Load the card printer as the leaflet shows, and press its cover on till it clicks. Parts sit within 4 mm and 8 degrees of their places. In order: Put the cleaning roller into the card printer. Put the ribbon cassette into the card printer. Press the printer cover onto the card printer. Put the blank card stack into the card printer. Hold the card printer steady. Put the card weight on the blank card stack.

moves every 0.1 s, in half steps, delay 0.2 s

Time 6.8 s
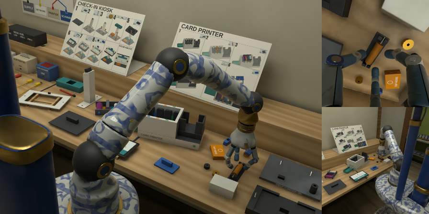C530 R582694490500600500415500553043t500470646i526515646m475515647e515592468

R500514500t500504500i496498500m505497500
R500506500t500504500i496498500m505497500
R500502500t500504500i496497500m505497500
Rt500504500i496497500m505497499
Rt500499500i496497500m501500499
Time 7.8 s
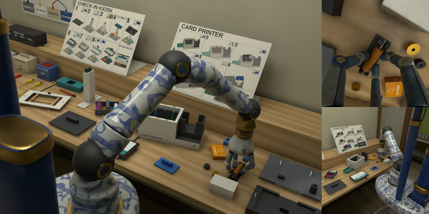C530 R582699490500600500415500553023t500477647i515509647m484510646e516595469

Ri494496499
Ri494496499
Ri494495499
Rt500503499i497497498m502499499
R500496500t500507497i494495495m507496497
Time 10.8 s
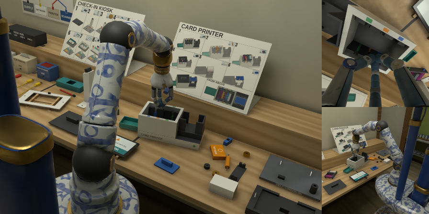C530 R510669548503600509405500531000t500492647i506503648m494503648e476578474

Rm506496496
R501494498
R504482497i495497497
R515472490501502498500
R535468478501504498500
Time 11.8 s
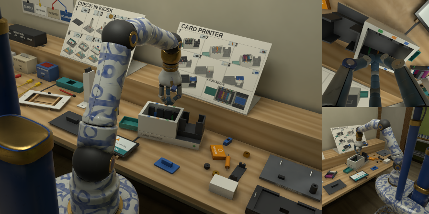C530 R520663541504599510409500540001t500490646i506503646m493503647e478576469

R568506455497592501500
R568506455499600502500m497502500e507514520
R568506455498602504500t500499500i501501500e509516525
R568504455498602504500e516518525
R569506453499604502500i499500500m501500500e522522523
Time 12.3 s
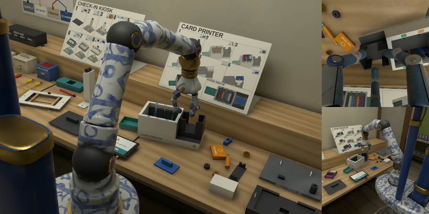C530 R538664529507600504462499593044t500470646i527515646m473515647e481577471

R566510454501602503500e526526523
R565518456501602503500
R564526458502602501500
R562538458504602502500
R555544462504600500500
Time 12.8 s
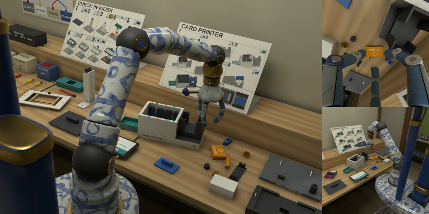C530 R556667517503600498554500584044t500470646i526515646m474515647e488584478

R554548464503598499500
R551552464503590499500
R549556465503574499500e534542521
R541552470504554497500
R528544481504536497500
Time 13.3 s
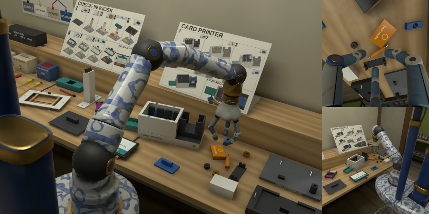C530 R571679507499600498600501507044t500470646i526515646m474515647e498594484

R515532490501520498500
R505514496500508500500
R501504498
hold
hold
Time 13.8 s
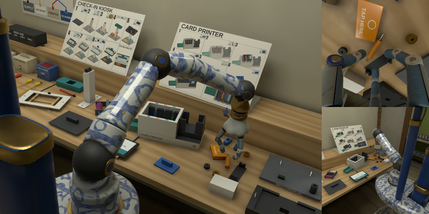C530 R578689502500600500597500476044t500470646i526515646m474515647e504601486

R500510500
R503522499
R503532499500498500500
R503538499
R501536498
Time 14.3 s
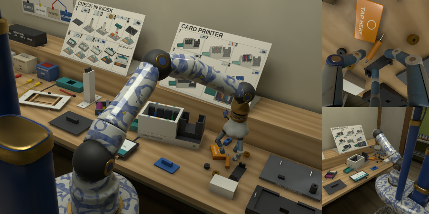C530 R578692502499600500597501476044t500470646i526515646m474515647e504602487

R501532498t500503500i498499500m503498500
R500522500t500502500m503498499
R500516500t500505499i493496498m507496498
R500510500t500500501i499500500m501500500
R500506500t500503499i496498499m504498499
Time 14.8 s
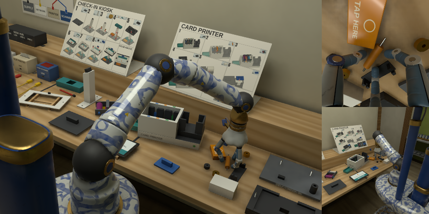C530 R579700502499600500597501477040t500472646i525514646m476514647e507605488

Rt500500501i501501501m498501501
Ri500500501
Rm498501501
hold
Rt500503500i498499500m502499500
R500502500t500505500i496498500m504498500
Rt500506500
Rt500506500i496498500m504498500
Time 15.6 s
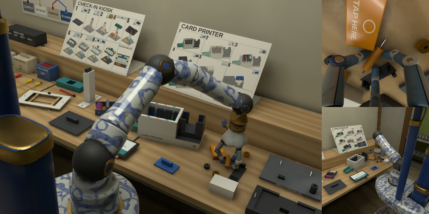C530 R579701502499600500597501477034t500475647i521512647m478512647e507606488

Rt500506500i496498500m504497500
R503502499t500501500i496497500m504497500
R503502499t500500499i501500500m505497500
Rt500504499i498498499m502498499
Rt500509497i494496497m505497497
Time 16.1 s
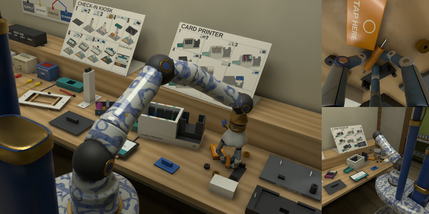C530 R579701502499600500597501477024t500479648i517510647m483510647e507606488

Rt500510497i492495497m505496497
Ri494495497
Rt500508497i497495498
Ri498496498m504496497
hold
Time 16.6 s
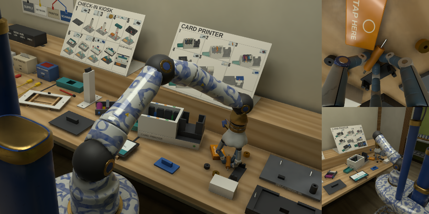C530 R579701502499600500597501477018t500480647i512510645m487510646e507606488

hold
R500496500
R500488500i498496498m501496499
R500480500
R500472500
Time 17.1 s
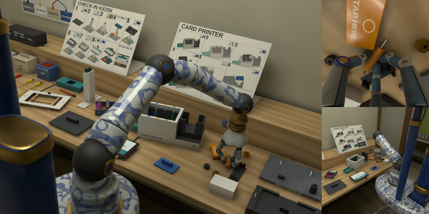C530 R579701502499600500597501477017t500480647i512509645m489510644e507605488

R500468500
R500464500
R500468500
R500474500e493494501
R500484500
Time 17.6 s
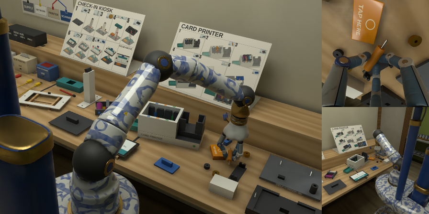C530 R579693502500600500597500477016t500481647i511509644m489509645e505602486

hold
hold
hold
R499490502
R497478501
R497460501
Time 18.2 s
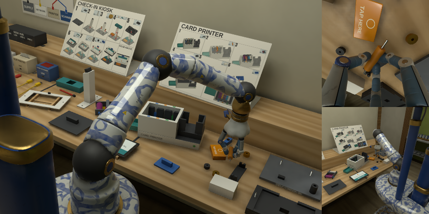C530 R579690502500600500597500477016t500481647i511509644m489509645e504601486

R493448505
R478436515m503497498
R461430526
R438432542501500498500m502496499
R420440554503500499500
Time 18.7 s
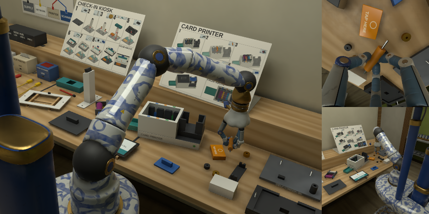C530 R576679504500600500597500477015t500482647i511509644m489509644e501596484

R406458563503502499500e427470501
R402478567504502500500e426478503
R398490570504502500500
R399496568504502500500
R398498570504502500500
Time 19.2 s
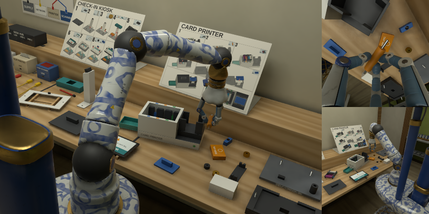C530 R555666518501600503597499477014t500482647i511509644m490509645e482587483

R398500570504500500500
R399500568504500500500
R404502564504502500500e446502502
R421508553504502500500e454506505
R438518543504500500500
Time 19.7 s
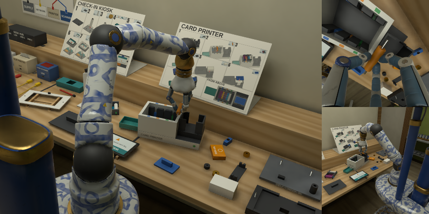C530 R527666537502600506597500476014t500482647i511509644m490509644e466584482

R460522528504500500500
R479522514
R491512504
hold
hold
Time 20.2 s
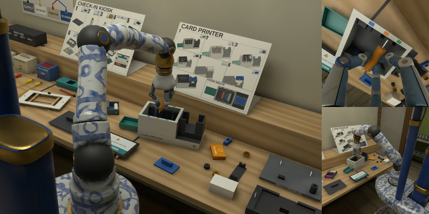C530 R512670546503600509597500474014t500482647i511509644m490509644e458585484

hold
hold
R502502501500502496500
R501506503499504490500
R499510502495504484500
R498516504494502478500
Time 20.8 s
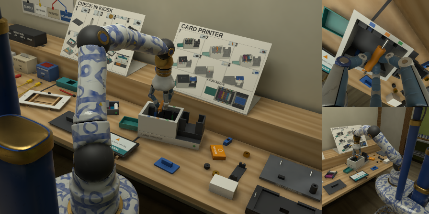C530 R512671547504599510597499474014t500482647i511509644m490509644e457585484

R496518503495500477500
R496516500494500478500
R496514498496500482500
R497514496496500486500
R499522497489502494500
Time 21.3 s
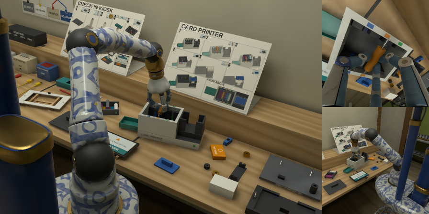C530 R512675547522598505594480473014t500482647i511509644m490509644e448589486

R501530503486504501500
R500538504486504504500
R499540502491502504500
R500532500495502502500
R500520500
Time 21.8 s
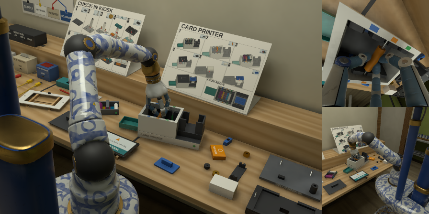C530 R512682547526596495593474473014t500482647i511509644m490509645e446596491

R500508500
hold
hold
R497498501i500494499
Rt500505498i500496500m501496499
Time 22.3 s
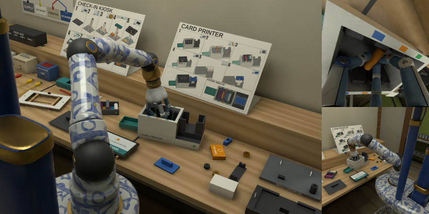C530 R513687547525596493593474473015t500482647i510510644m490509645e447599494

Rt500502500i500498500m500498500
R497498501t500499500i500499500m499500500
R497496501i501500500
Rt500498499i502500499m498500499
R500494500t500498500i503500500m497500500
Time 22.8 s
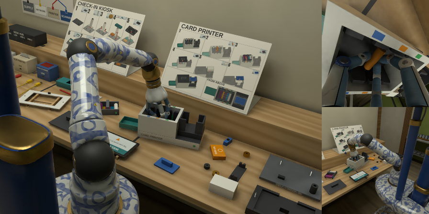C530 R512686547525596493593474473018t500481648i510512645m489511645e447599493

R500494500t500495500i504501500m496502500
Rt500494500i502501500
hold
Rt500495500
hold
